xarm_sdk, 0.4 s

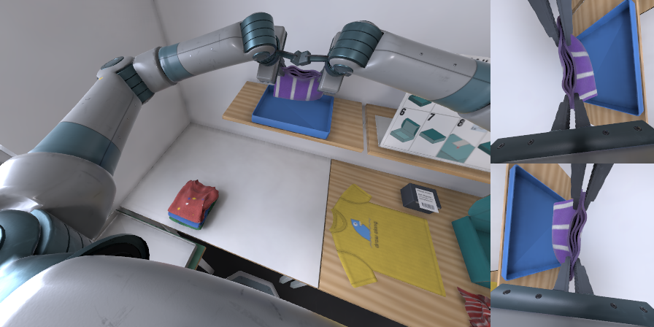R 765 -37 1366, 80 7 -60, 60 -2 80, 11. L 772 102 1364, 79 -14 -59, -60 2 -80, 10. Base. Head 18 52. Camera 129 24 1658, 58 19 -79, 31 -95 0
right.set_servo_cartesian([765.5, -37.1, 1365.5, 126.8, -3.4, 92.3])
right.set_gripper_position(70)
left.set_servo_cartesian([772.2, 101.6, 1363.6, -126.6, -3.6, -97.1])
left.set_gripper_position(66)
base.move(0.0, 0.0, 0.0)
head.move(18.1, 52.1)

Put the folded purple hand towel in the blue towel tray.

right.set_servo_cartesian([792.3, -38.2, 1345.6, 124.9, -3.4, 92.5])
right.set_gripper_position(34)
left.set_servo_cartesian([798.7, 100.8, 1344.7, -125.2, -3.6, -97.3])
left.set_gripper_position(38)
